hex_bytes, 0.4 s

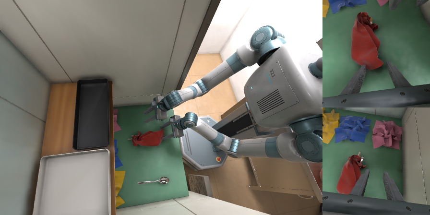R 17 919 336, -50 86 -7, -14 0 99, 44. L 135 1030 270, -47 88 -6, -14 -1 99, 66. Base. Camera 1850, 11 91 40, 99 -12 0

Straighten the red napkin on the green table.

800800800800800800A8680480380F800800800887800800800
